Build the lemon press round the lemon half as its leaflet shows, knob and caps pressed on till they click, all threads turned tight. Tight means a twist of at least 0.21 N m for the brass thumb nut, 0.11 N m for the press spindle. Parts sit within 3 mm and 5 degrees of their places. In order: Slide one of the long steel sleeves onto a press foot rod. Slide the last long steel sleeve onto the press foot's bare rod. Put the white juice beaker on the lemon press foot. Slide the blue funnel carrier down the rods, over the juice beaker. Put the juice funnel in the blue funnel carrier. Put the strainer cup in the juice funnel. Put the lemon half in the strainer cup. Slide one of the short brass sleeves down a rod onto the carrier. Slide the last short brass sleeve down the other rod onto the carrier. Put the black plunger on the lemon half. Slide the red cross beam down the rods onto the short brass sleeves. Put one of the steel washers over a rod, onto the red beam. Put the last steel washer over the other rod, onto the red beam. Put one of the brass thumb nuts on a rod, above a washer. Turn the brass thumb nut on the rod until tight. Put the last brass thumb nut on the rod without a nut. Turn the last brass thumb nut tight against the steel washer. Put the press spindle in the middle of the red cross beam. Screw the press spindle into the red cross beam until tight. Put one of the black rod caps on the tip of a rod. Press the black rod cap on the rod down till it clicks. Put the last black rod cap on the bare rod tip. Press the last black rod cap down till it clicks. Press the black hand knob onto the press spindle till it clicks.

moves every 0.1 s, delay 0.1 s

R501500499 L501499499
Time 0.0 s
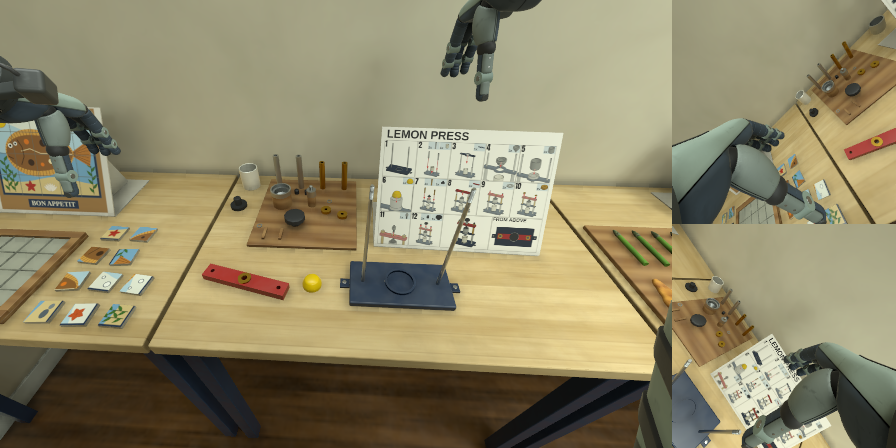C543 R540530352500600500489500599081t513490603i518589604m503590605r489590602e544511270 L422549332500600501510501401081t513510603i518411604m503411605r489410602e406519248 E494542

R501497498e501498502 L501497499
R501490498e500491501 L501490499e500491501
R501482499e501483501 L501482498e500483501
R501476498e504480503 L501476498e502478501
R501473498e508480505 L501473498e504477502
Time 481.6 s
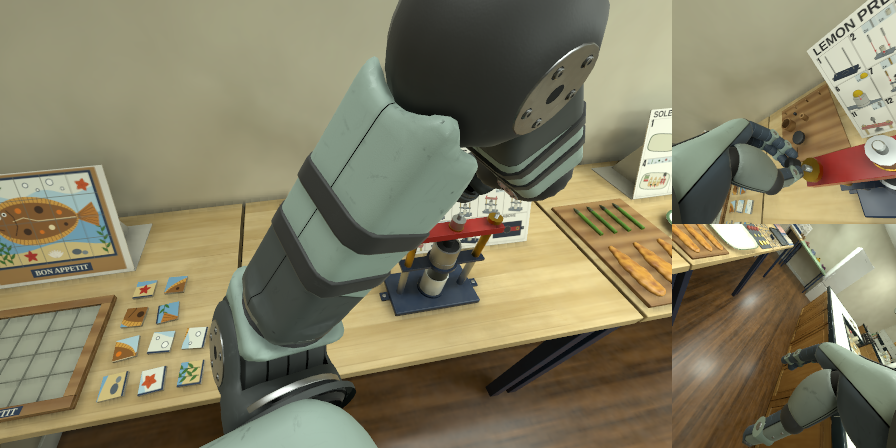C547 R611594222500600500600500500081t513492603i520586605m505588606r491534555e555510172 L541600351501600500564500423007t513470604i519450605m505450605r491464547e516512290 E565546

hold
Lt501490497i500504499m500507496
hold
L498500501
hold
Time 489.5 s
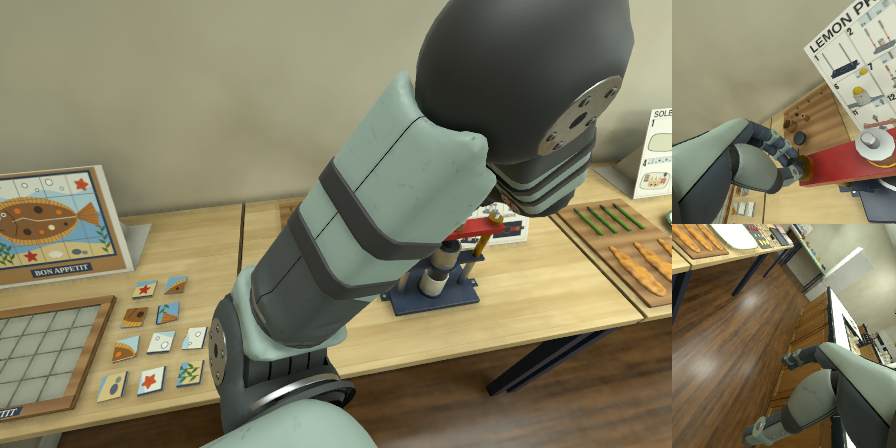C547 R611594222500600500600500500081t513492603i520586605m505588606r491534555e555510172 L542604351496600502564504423009t512471605i520450605m505449606r491466549e521515290 E565546

Lt500501500i500499500m500499500r500500501
hold
Lt500501500i500499500m500499500
Li500498500m500499500
Lt500503500i500497500m500497500
Lt500507499i500493500m500494499r500500502
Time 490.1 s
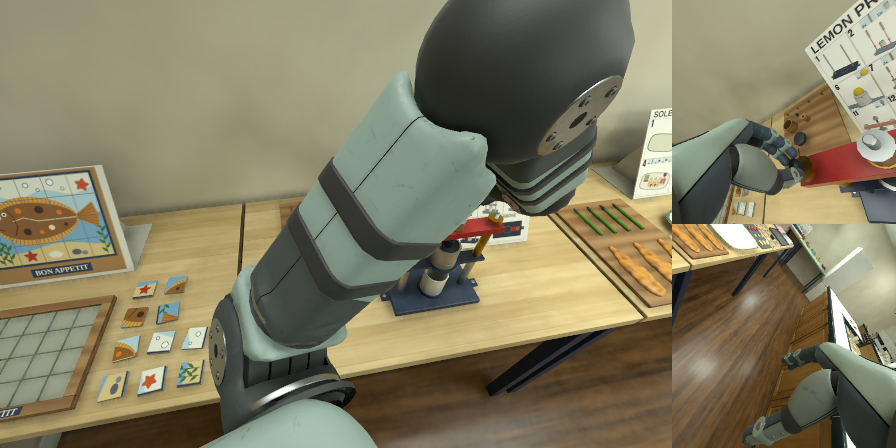C547 R611594222500600500600500500081t513492603i520586605m505588606r491534555e555510172 L542604352496600502564504423014t512473605i520447605m505446606r491466550e521515290 E565546

Lt500508499i500492500m500493499r500500503
Lt500506500i500495501m500495500r500500504
Li500498500r500500503
Lr500500502
L499498499
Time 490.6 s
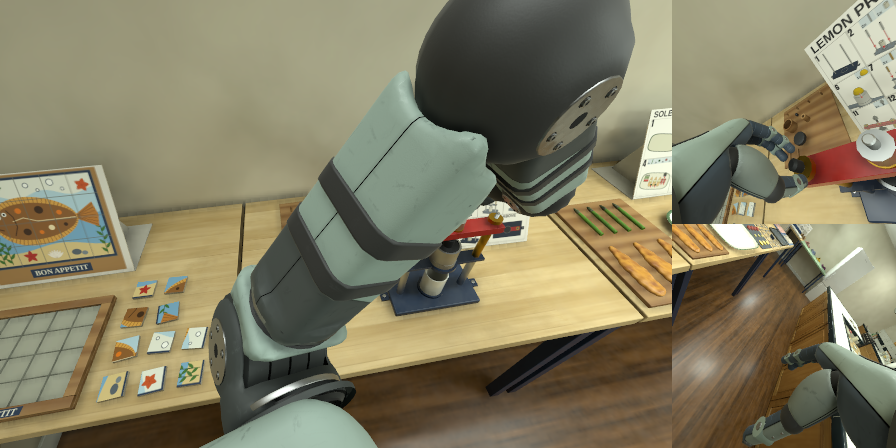C547 R611594222500600500600500500081t513492603i520586605m505588606r491534555e555510172 L542604351496600502564504423027t512480605i520441605m505440606r491466554e521515290 E565546

L499492499r500500501
L497485502t501501500i500499501
L487481513i500498501m500499500
L477484524499500499500i500498500
L471501531499499498500t500501500
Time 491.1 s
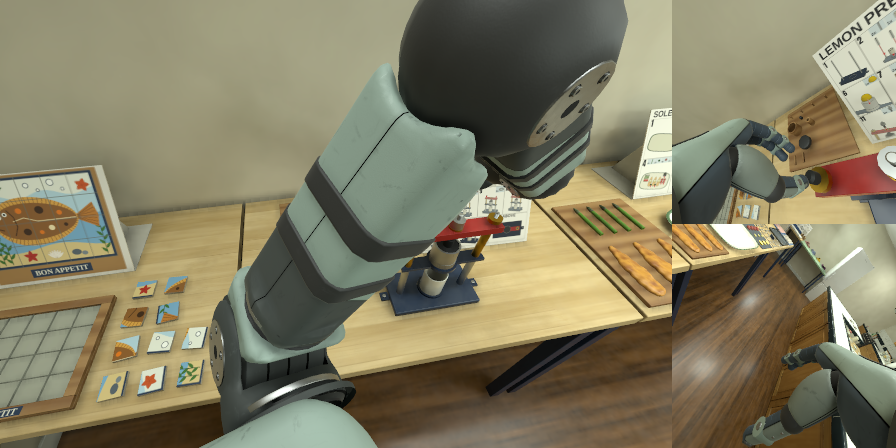C547 R611594222500600500600500500081t513492603i520586605m505588606r491534555e555510173 L536597359497600502564503423029t513481605i520439606m505440606r491466555e516512291 E565546

L467518535
L466526536
L467528534
L468528532
L467527532
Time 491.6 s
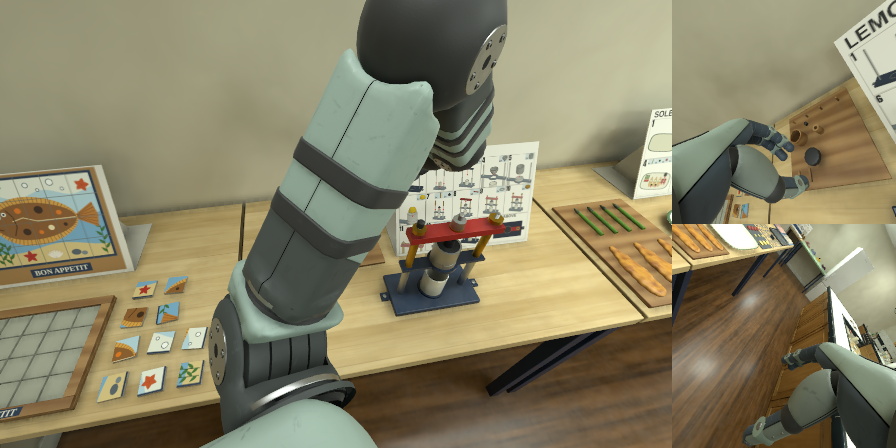C547 R611594222500600500600500500081t513492603i520586605m505588606r491534555e555510172 L520610376498600501565502424030t513482605i520439605m505439606r491466555e513516309 E565546

L467527532
L468527533
L467527533500500499500
L467527533
L469528533
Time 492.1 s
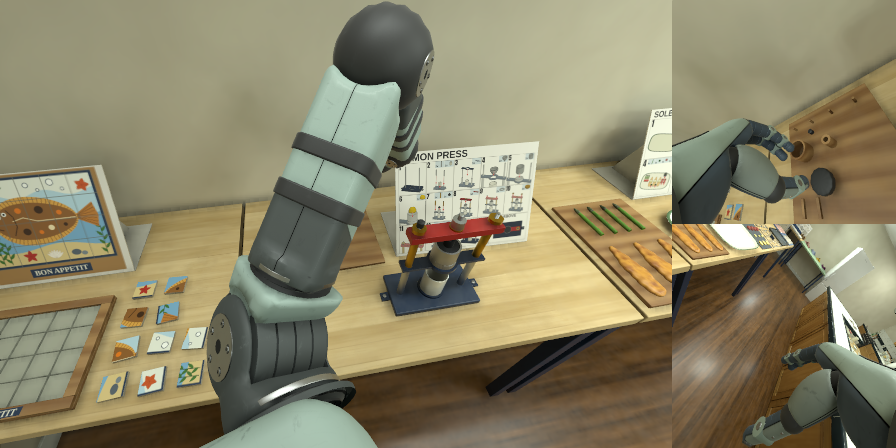C547 R611594222500600500600500500081t513492603i520586605m505588606r491534555e555510172 L501627397499600500565501424030t513482605i520439605m505439606r491466555e508527328 E565546

L470528533
L470528532
L471530532
L472530532
L473531532
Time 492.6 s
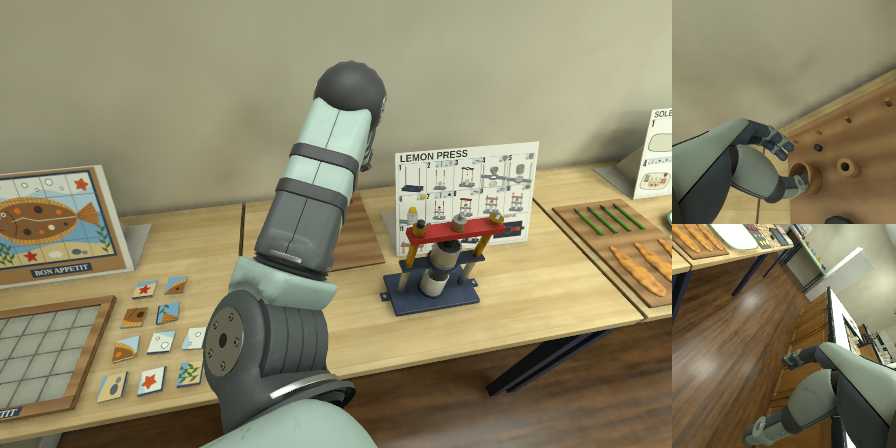C547 R611594222500600500600500500081t513492603i520586605m505588606r491534555e555510172 L485645416499600500565501424030t513482605i520439605m505439606r491466555e502545344 E565546

L476531530500500499500
L479531526
L488525515
L496517503
L500508498
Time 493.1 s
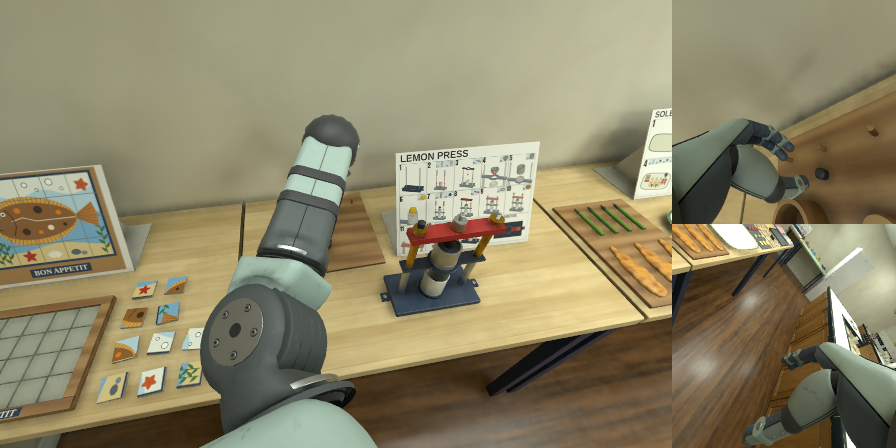C547 R612594222500600500600500500081t513492603i520586605m505588606r491534555e556510171 L478659425500600499565500424030t513482605i520439605m505439606r491466555e497564351 E565546

hold
hold
hold
hold
hold
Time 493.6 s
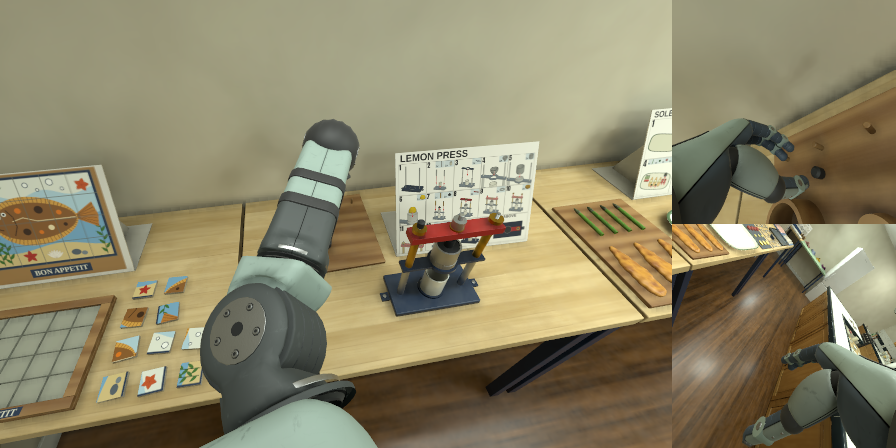C547 R611594222500600500600500500081t513492603i520586605m505588606r491534555e556510172 L478659425500600500565500424030t513482605i520439605m505439606r491466555e497565352 E565546

L500498498
hold
hold
hold
hold
L500505499
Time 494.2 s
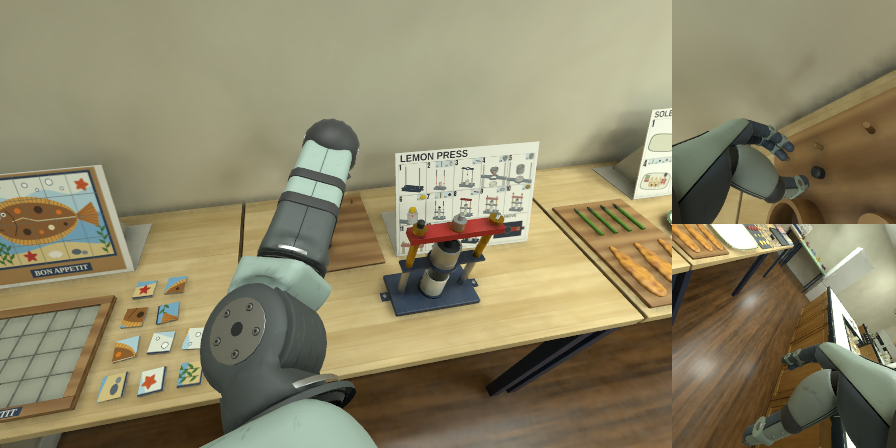C547 R611594222500600500600500500081t513492603i520586605m505588606r491534555e556510172 L478659425500600500565500424030t513482605i520439605m505439606r491466555e497565352 E565546

L501511498
L500517498501501500500
L500521499t500497500i500501500m500503500
L500519499t500498499i499500500m500501499
L500513499t500494499i499502500m500503499
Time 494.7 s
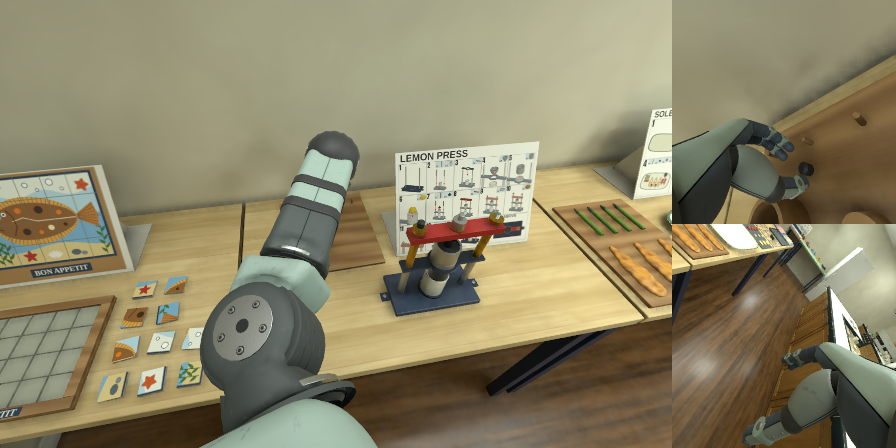C547 R611594222500600500600500500081t513492603i520586605m505588606r491534555e556510172 L479669425500600500564500423028t513480605i520439605m505441606r491466555e497573353 E565546

L500506499t500498500i500501500m500502500
Lt500501500i501500500m501500500
Lt500497500i500502500m500502500
Lt500500501i500501500
Lt500496500i500505500m500505500
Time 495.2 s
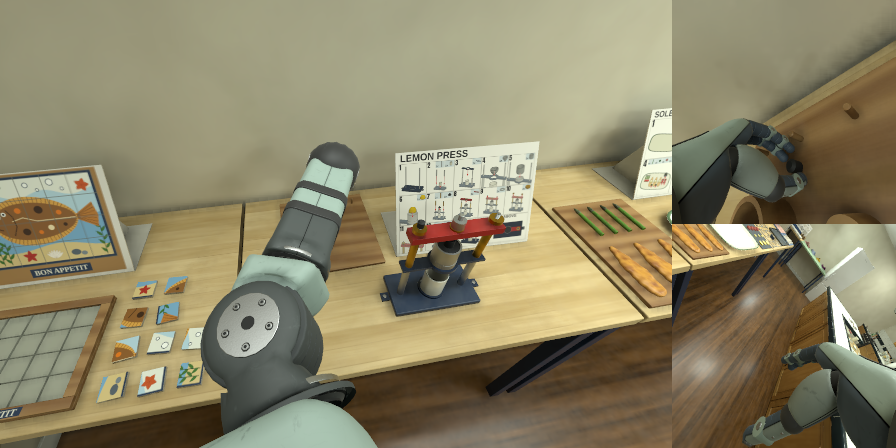C547 R611594222500600500600500500081t513492603i520586605m505588606r491534555e556510172 L479671425500600500564500423022t513477604i520441605m505443605r491466555e497575353 E565546

Lt500496500i500505500
Lt500495500m500504500
Lt500495500i500505500m500505500
Lt500496500i500505500m500505500
Lt500495500i500505500m500505500
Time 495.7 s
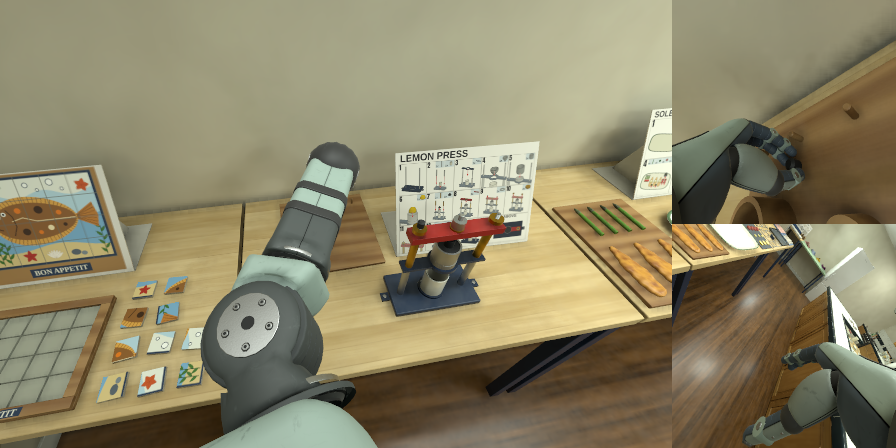C547 R611594222500600500600500500081t513492603i520586605m505588606r491534555e556510172 L479671425500600500564500423011t513472605i520448605m505449606r491466555e497575353 E565546

Lt499500500i500505500m500499500
Li500505500
Lt500495499i500501500m500503499
Lt501489497i499502499m500506498r500500499
Lr500500497
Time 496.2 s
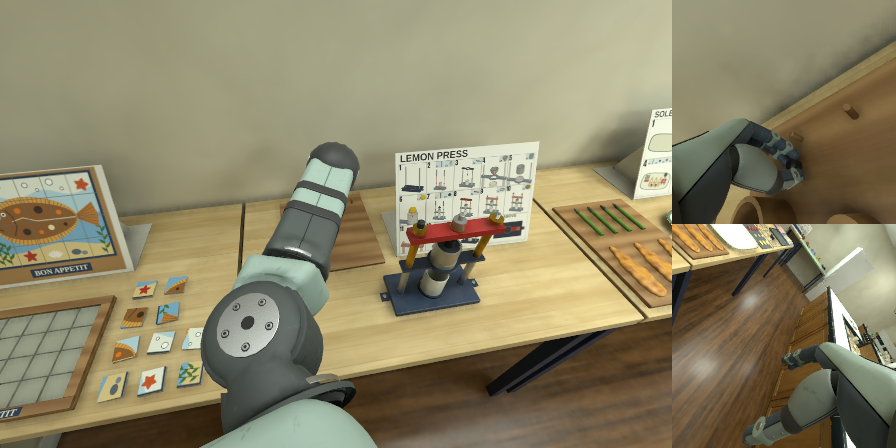C547 R611594222500600500600500500081t513492603i520586605m505588606r491534555e556510172 L479671425500600500564500423009t512472605i520451606m505450606r491466555e497575353 E565546

Lt501492498m500504499
Lt501492497i499503498m500505498
Lt501491497i499504498r500500498
Lm499506497r500500498
Lr500500498
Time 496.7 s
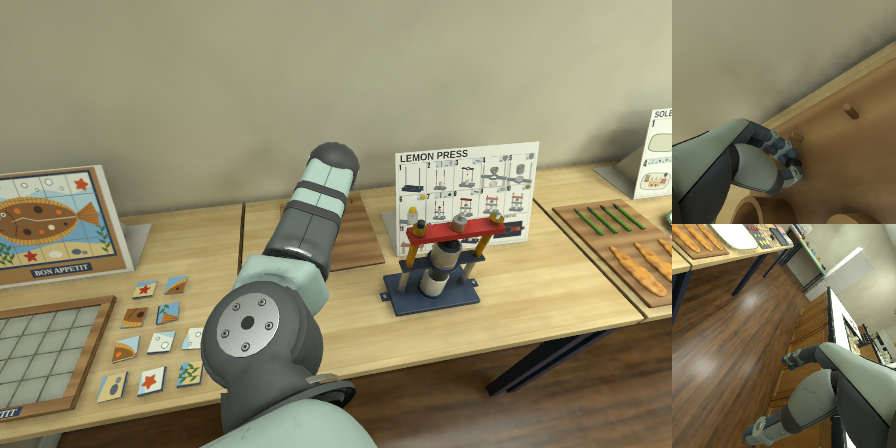C547 R611594222500600500600500500081t513492603i520586605m505588606r491534555e556510172 L479671425500600500564500423008t513471605i520451605m505450606r491466551e498575353 E565546

L499498498r500500498
L500492498t500491497r500499498
L502483497
L510473489500501499500
L517465481500502500500t500490497r500499498
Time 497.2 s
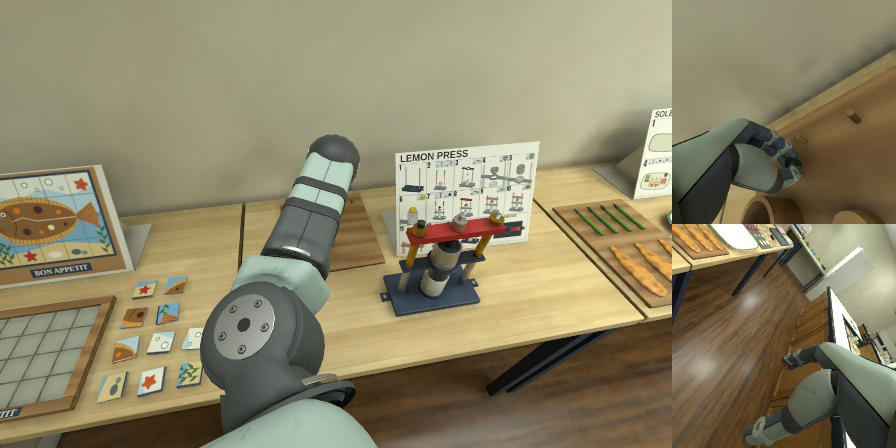C547 R611594222500600500600500500081t513492603i520586605m505588606r491534555e556510171 L481664423500600500564500423008t513471604i520451605m505450605r491465549e498567352 E565546

L521461477500503500500i499504499m500506498
L523459475500503500500t501488497i499505499
L523459475499503500500t501488496m500507497r500499499
L523459476499503500500i499506498e513461477
L524460476500504500500t500489496
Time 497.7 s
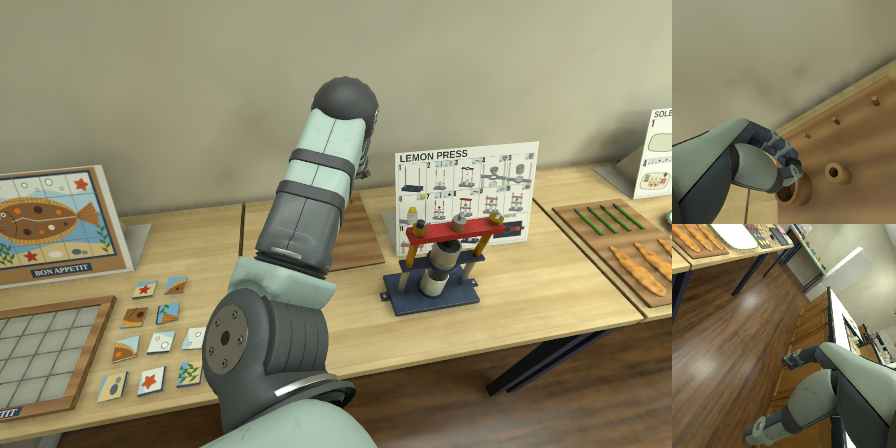C547 R611594222500600500600500500081t513492603i520586605m505588606r491534555e556510172 L495640410500600501558500418007t513470604i520451605m505450605r491464547e503542342 E565546

L526462475500504500500
L529463475499504500500
L532465475499504500500
L534467476500504500500
L536470476500505500500
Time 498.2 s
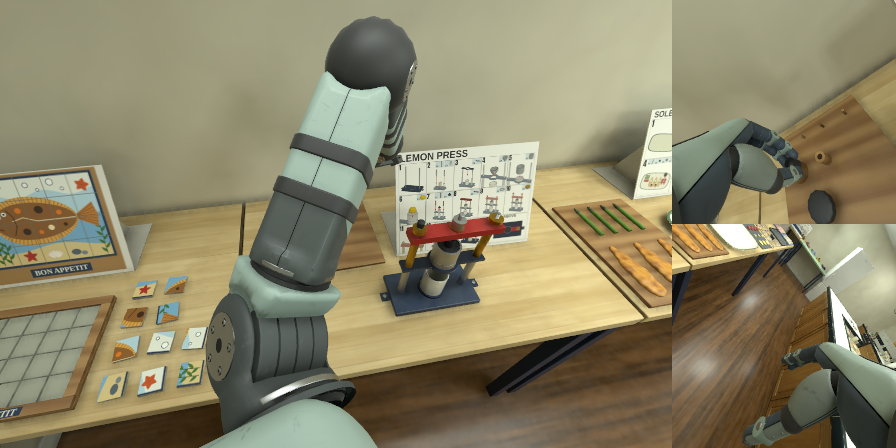C547 R611594222500600500600500500081t513492603i520586605m505588606r491534555e555510172 L512620397500600501551500414007t513470604i520451605m505450605r491464547e509526327 E565546

L539473477499505500500
L541476477499505500500
L543478478500505500500
L544481479500505500500
L545483480500506500500
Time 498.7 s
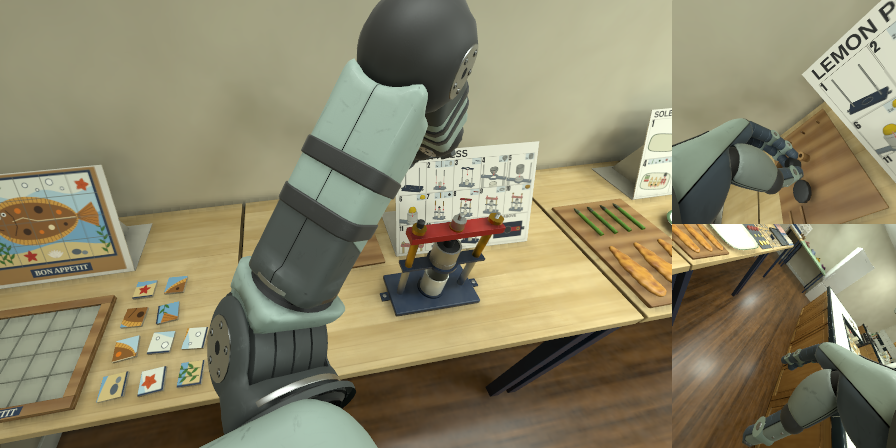C547 R611594222500600500600500500081t513492603i520586605m505588606r491534555e555510172 L533609386500600500543500410007t513470604i520451605m505450605r491464547e516520313 E565546

L546485480500506500500
L546486480500506500500
L546486480500506500500
L547486479499506499500
L546487478499506499500
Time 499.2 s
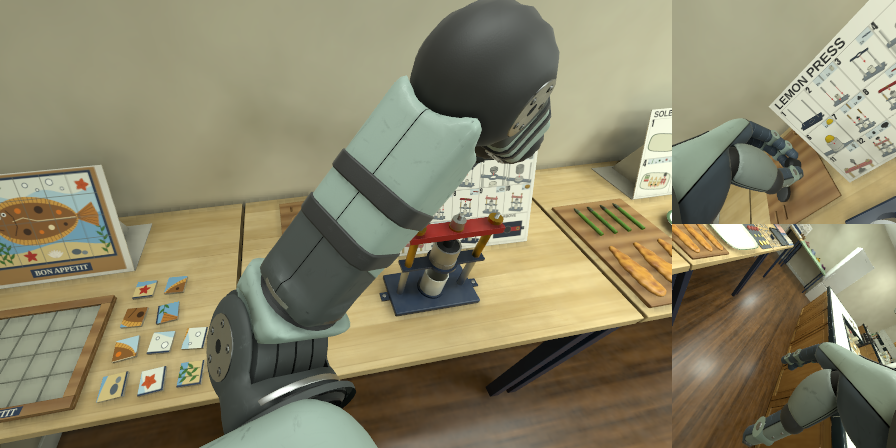C547 R611594222500600500600500500081t513492603i520586605m505588606r491534555e555510172 L559601375500600500532500405007t513470604i520451605m505450605r491464547e525521303 E565546

L543489476500507500500
L541491472500508500500
L537493470500508500500
L531496472500507499500
L518504482500505499500
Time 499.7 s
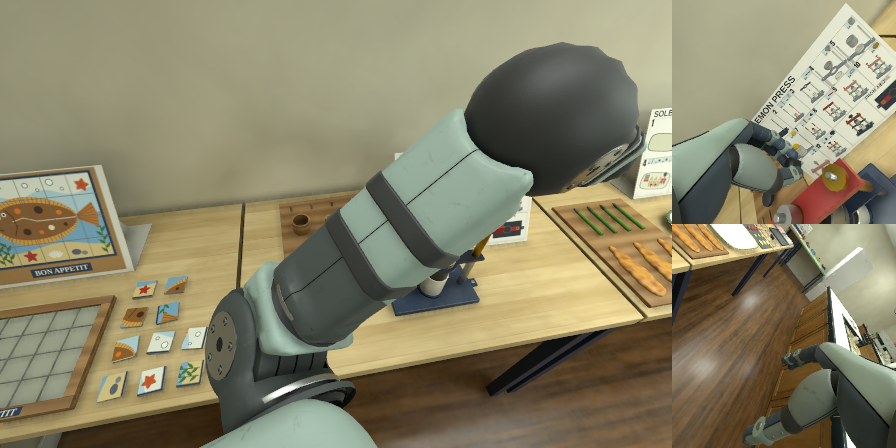C547 R611594222500600500600500500081t513492603i520586605m505588606r491534555e555510172 L581597360500600500519500402007t513470604i520451605m505450605r491464547e532525293 E565546

L506510494
L500508499
hold
hold
hold
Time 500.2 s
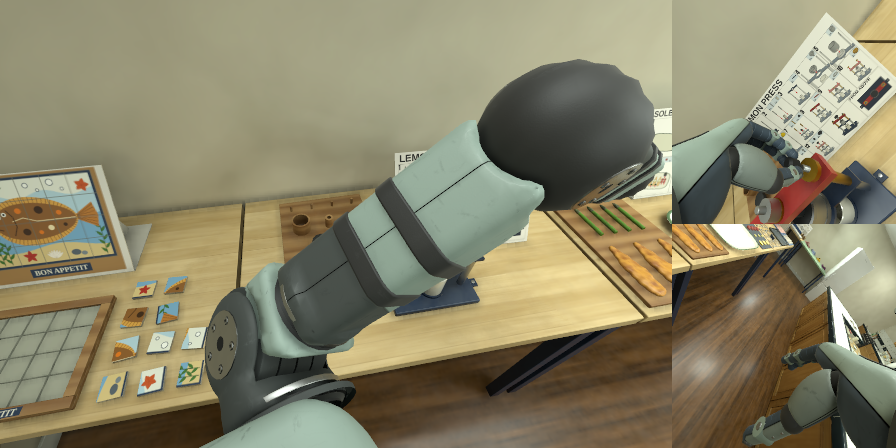C547 R611594222500600500600500500081t513492603i520586605m505588606r491534555e555510172 L583600358500600500517500401006t513470604i520451605m505451605r491464547e533526293 E565546

hold
hold
L498500501
hold
hold
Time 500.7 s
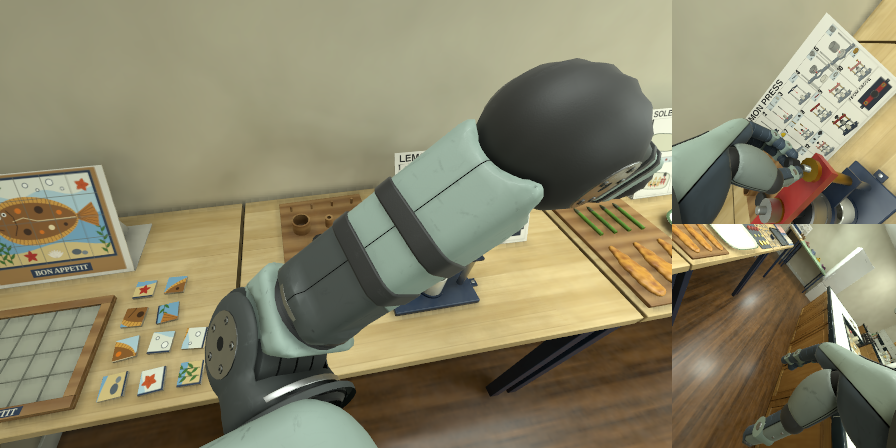C547 R611594222500600500600500500081t513492603i520586605m505588606r491534555e555510172 L583600359500600500517500401006t513470604i520451605m505451605r491464547e533526293 E565546

L498499500
hold
hold
L499501499502500502500
L500502498504500503500
L501502498505500503500
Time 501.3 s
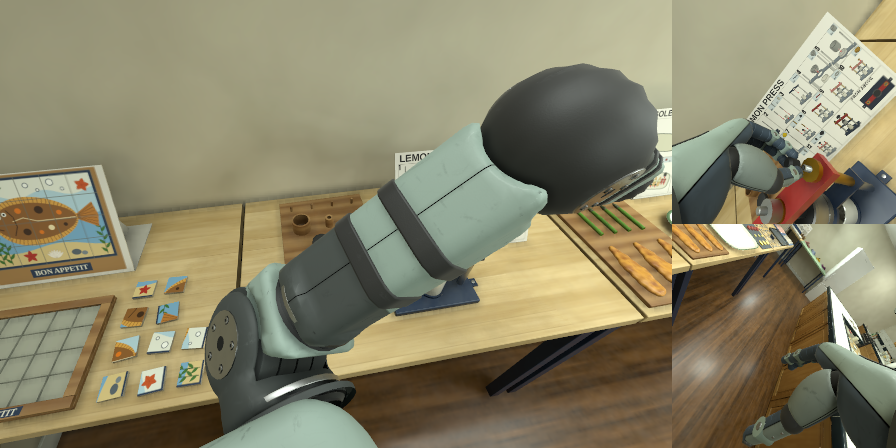C547 R611594222500600500600500500081t513492603i520586605m505588606r491534555e555510172 L583601359498600503517503402006t513470604i520451605m505451605r491464547e535527292 E565546

L501502498504500503500
L499502499502500502500
L498502500501500501500
L498501500
hold
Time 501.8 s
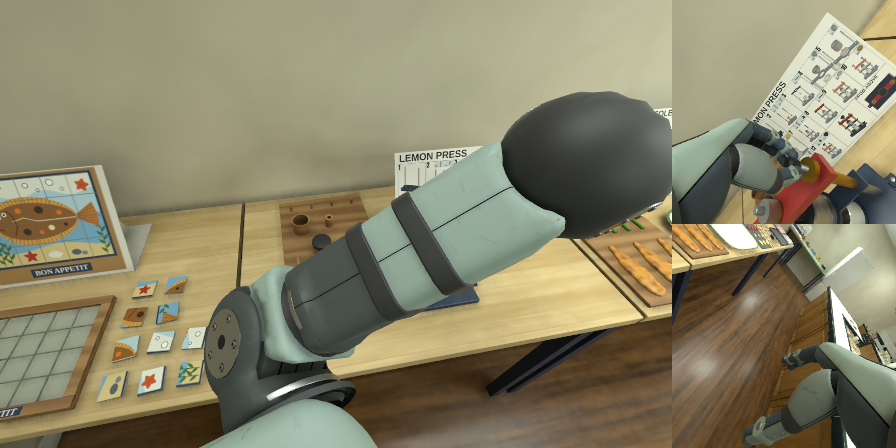C547 R611594222500600500600500500081t513492603i520586605m505588606r491534555e555510172 L583602359495600507517508402006t513470604i520451605m505451605r491464547e537529290 E565546

hold
hold
L499500500501500499500
L499501500
L498503500
L498506500
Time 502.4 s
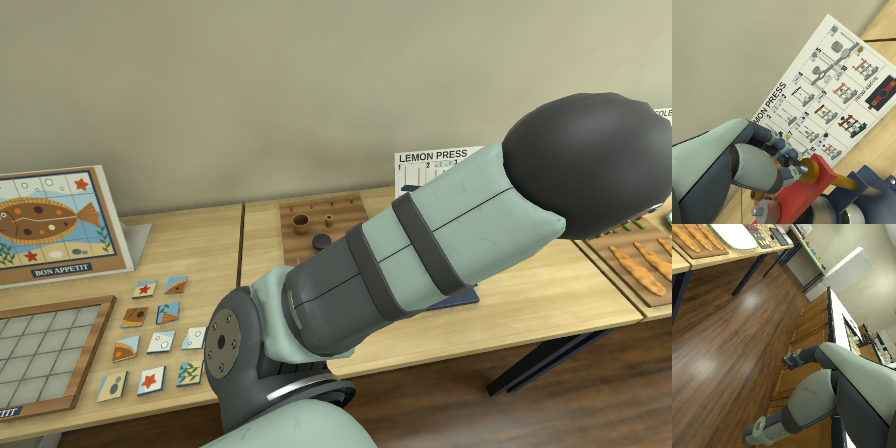C547 R611594222500600500600500500081t513492603i520586605m505588606r491534555e555510172 L584603359495600508517509402006t513470604i520451605m505451605r491464547e537529290 E565546

L499508500
L499506500
hold
hold
Lt501492498i500504499m500505498
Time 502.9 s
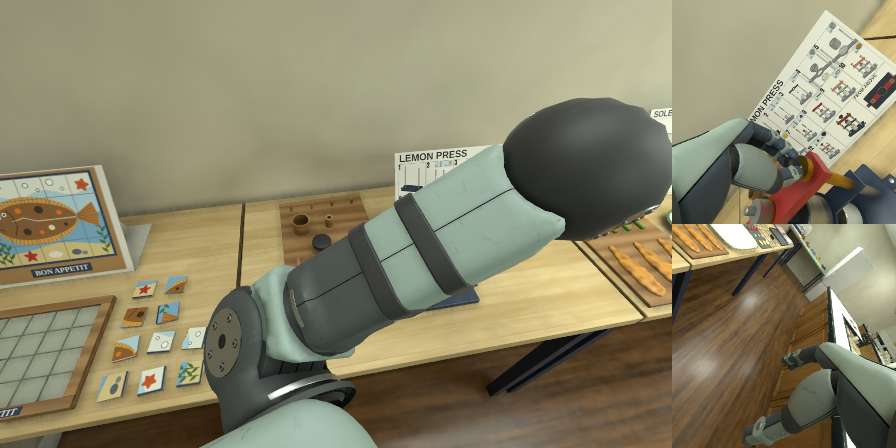C547 R611594222500600500600500500081t513492603i520586605m505588606r491534555e555510172 L584605359495600508517509402006t512470604i520452605m505451605r491464547e538530291 E565546

Lt500497499i500501499m500502499
Lt500501500i500499500m500499500
hold
Lt500501500i499499500m500499500
Li500499500m500499500
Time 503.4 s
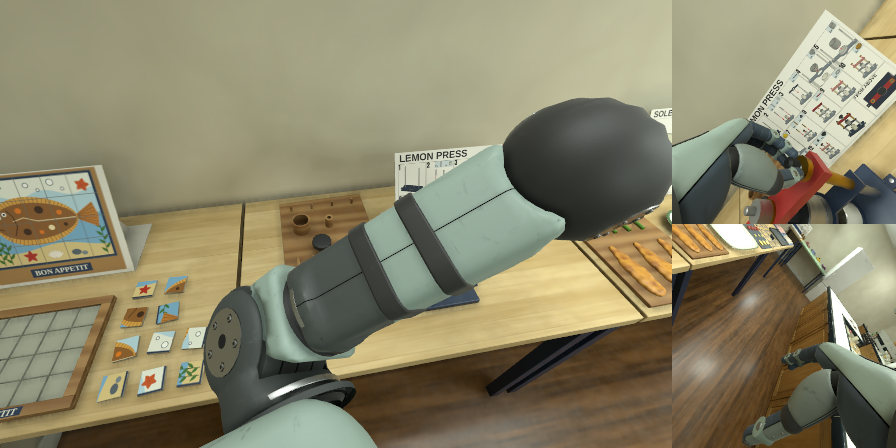C547 R611594222500600500600500500081t513492603i520586605m505588606r491534555e555510172 L584605359495600508517509402010t512472605i520450605m505449605r491464547e538530291 E565546

Lt500503500i500497500m500497500
Lt500507500i500493500m500493500r500501502
Lr500502505
Lt500504500i500496500m500497500r500502506
Lr500502506
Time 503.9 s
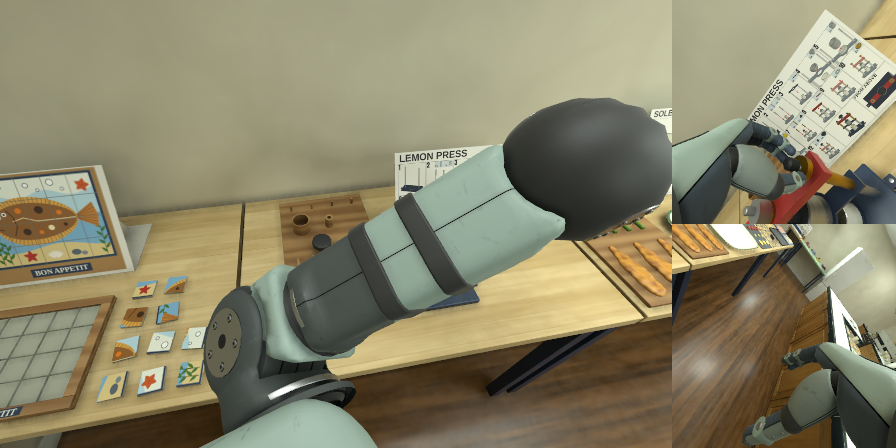C547 R611594222500600500600500500081t513492603i520586605m505588606r491534555e555510172 L584605359495600508517508402023t512478605i520444605m505443605r491466551e538530291 E565546

hold
L498497500r500500503
L498486500
L498477501
L496482508
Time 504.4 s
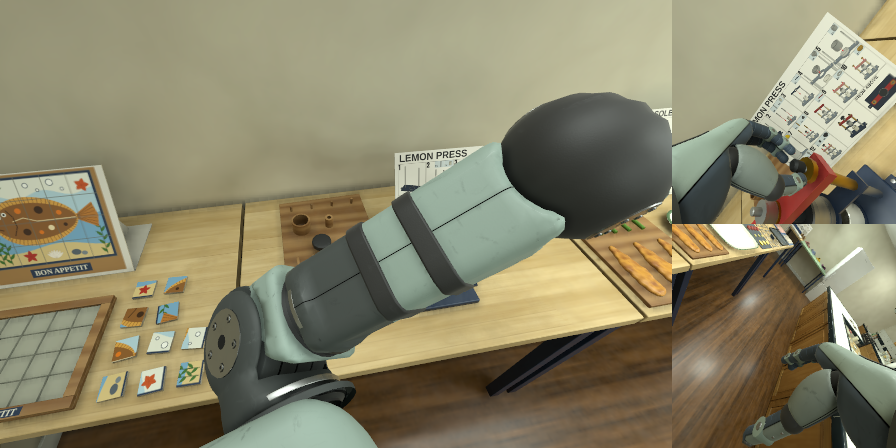C547 R611594222500600500600500500081t513492603i520586605m505588606r491534555e555510172 L583600359495600508517508402022t512478605i520443605m505443605r491466555e536528289 E565546

L493493515
L495501512
L498505505
L499507501
L499508499
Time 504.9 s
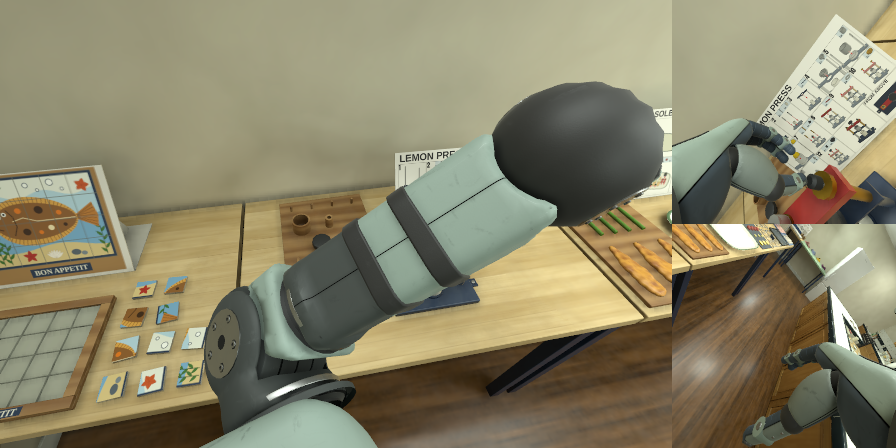C547 R611594222500600500600500500081t513492603i520586605m505588606r491534555e555510172 L582600363495600508517508402022t512478605i520443605m505443605r491466555e536529292 E565546

L498508499
L498510499t501500500
L498510500
L499508501t501502501
L499499502t501503501
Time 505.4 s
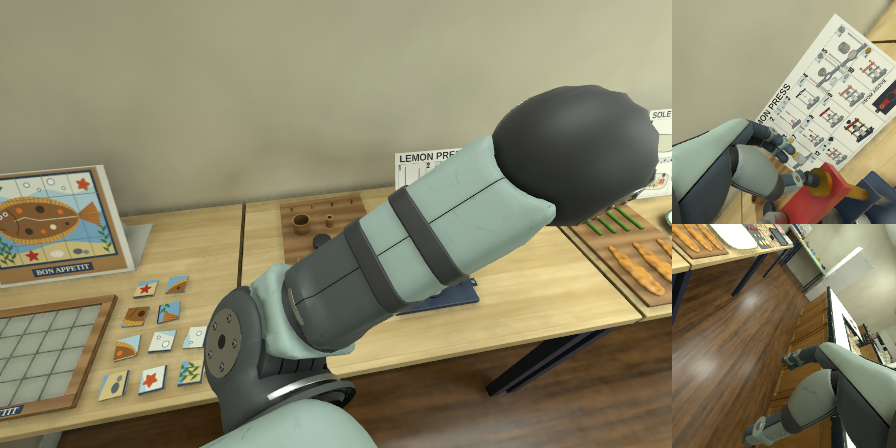C547 R611594222500600500600500500081t513492603i520586605m505588606r491534555e556510173 L583601364496600508517509402020t512476604i520443605m505443605r491466555e537530294 E565546

L499491500
L501491492t501503501
L502497483t500501500
L501509486t499500500
L500517494
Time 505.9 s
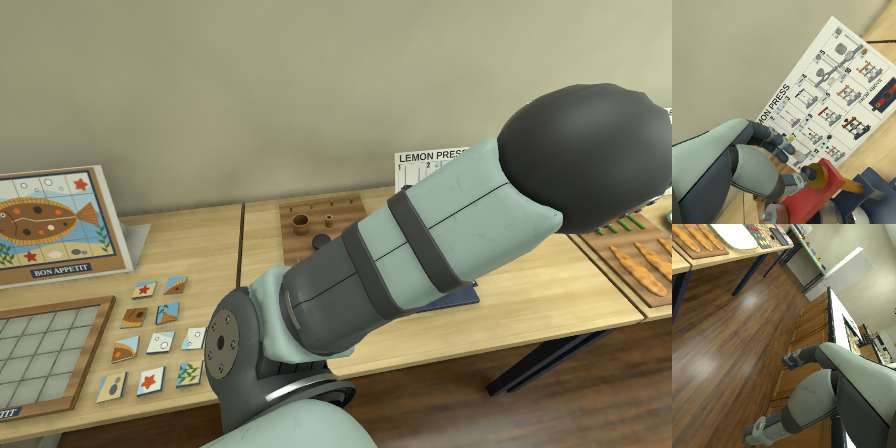C547 R611594222500600500600500500081t513492603i520586605m505588606r491534555e555510172 L583601359496600508517509402023t513479605i520443605m505443605r491466555e536529290 E565546

L500514500
Lt500499500
hold
Lt500497500i500501500m500502500
L498499498t500494500i500504500m500505500
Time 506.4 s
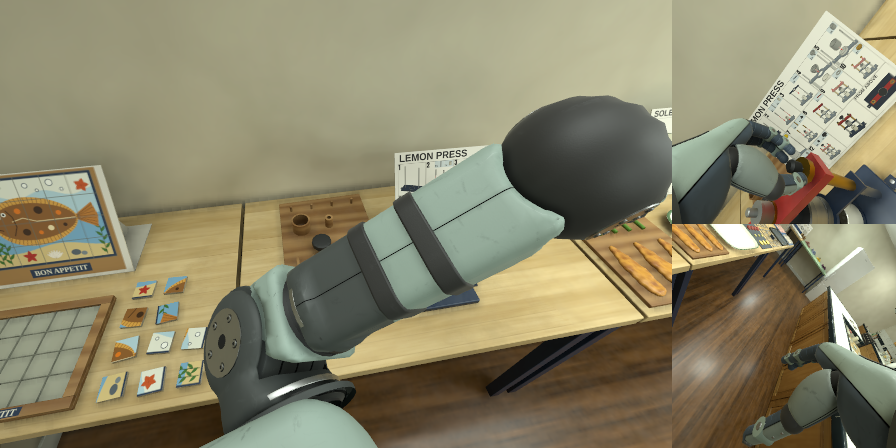C547 R611594222500600500600500500081t513492603i520586605m505588606r491534555e555510172 L584604359495600508517509402020t513477605i520444605m505444605r491466555e537530290 E565546

hold
Lt500494500i500504500m501505500
Lt500495500i500504500m501505500
Lt500495500i500504500m500501500
Lt500500499i500504500
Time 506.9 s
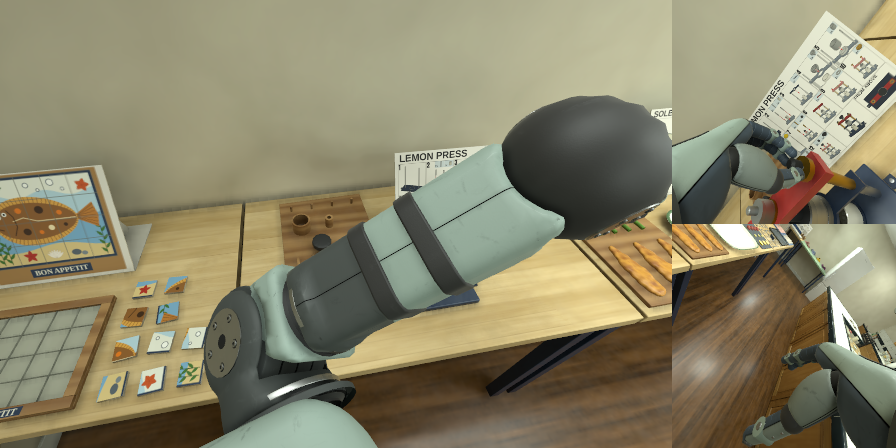C547 R611594222500600500600500500081t513492603i520586605m505588606r491534555e555510172 L584604359495600508517509402010t513472605i520449605m506449606r491466555e537530290 E565546

Li500505500m500499499
Lt500494498i500501499m500504498
Lt501488497i499502499m500506498r500500498
Lt501487497i499502498m500506498
L498497500i499503499r500500497
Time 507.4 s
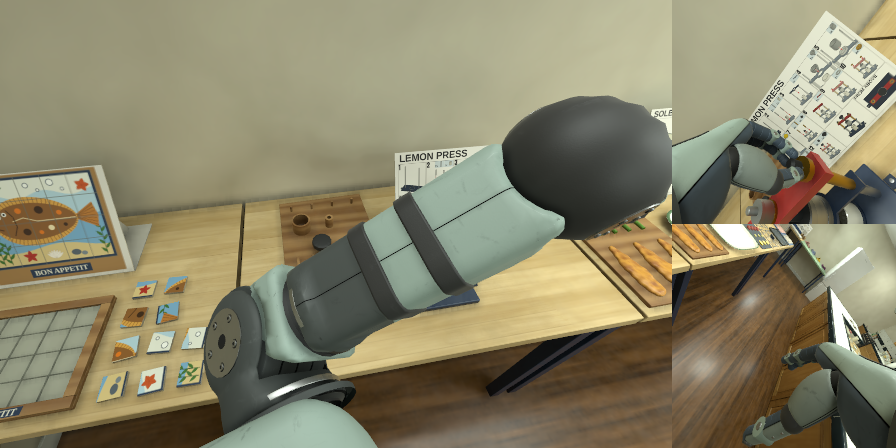C547 R611594222500600500600500500081t513492603i520586605m505588606r491534555e555510172 L584604359495600508517508402008t513470605i520450605m505449605r491466554e537530291 E565546

L498496500i499504499m500506498
Lr500500498
Lt501487496i499505498m499507497r500500498
Lt501486495i499506498m499508497r500500498
Lt501485495r500500498
Lt501489497i499504499m500506498
L498497500t500496499i500501499m500502499r500500501
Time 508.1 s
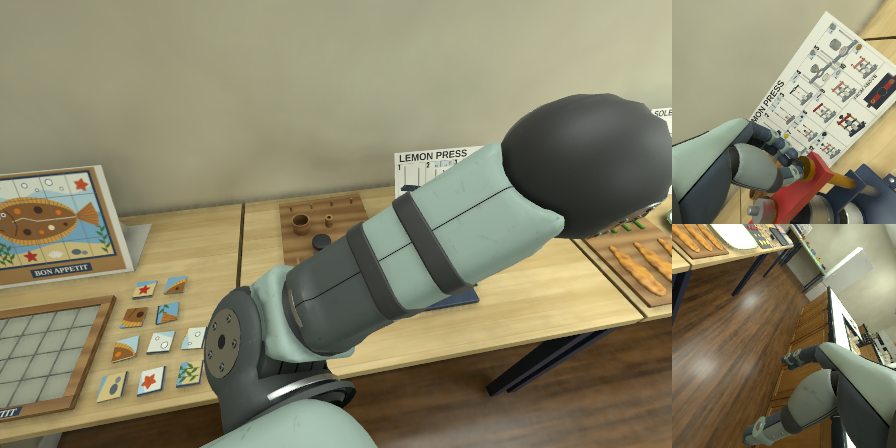C547 R611594222500600500600500500081t513492603i520586605m505588606r491534555e555510172 L583604358495600508517508402008t513470605i520451605m505449606r491466550e537530290 E565546

Lt500501500i500499500m500499500
hold
Lt500501500i500499500m500499500
Li500498500m500498500
L499500500t500502500i500497500m500496500
